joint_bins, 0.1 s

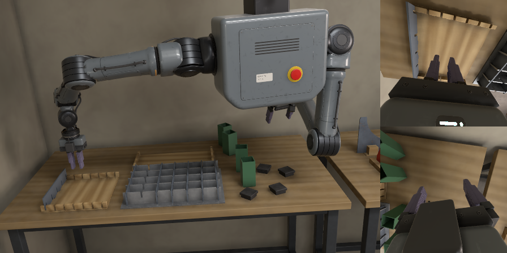R joints -14 -8 4 132 -24 -93 8, 408 -210 169, 43 4 -90, 15 -99 2, 94. L joints 60 89 -88 75 -62 6 -112, 308 689 116, 0 0 -100, -18 -98 0, 24. Torso joints 566. Base. Camera -1113 415 742, 93 -13 -34, -17 -98 -8

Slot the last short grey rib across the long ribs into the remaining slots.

128 128 128 128 128 128 128 255 128 123 128 113 127 132 119 64 128 128 128 128
